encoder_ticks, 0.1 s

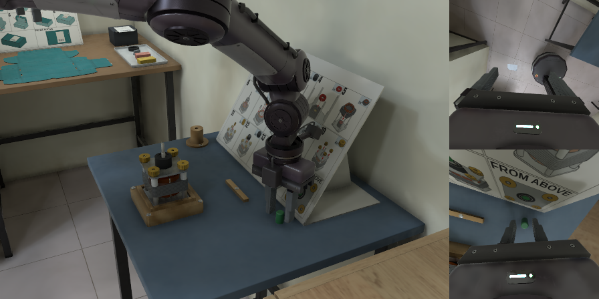R joints 82 41 -118 62 -57 9 108, 551 -356 25, 0 0 -100, 13 -99 0, 34. L joints -9 123 4 112 -71 27 120, 402 424 309, 0 0 -100, 0 -100 0, 110. Torso joints 822. Base. Camera -24 -851 546, 58 67 -46, 76 -66 0
2979,2511,703,2751,1402,2156,3279,34,1943,3443,2093,3317,1244,2358,3415,110,822,0,0,2048

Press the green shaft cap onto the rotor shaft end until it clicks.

2975,2510,704,2748,1405,2155,3279,34,1943,3443,2093,3317,1244,2357,3415,110,822,0,0,2048
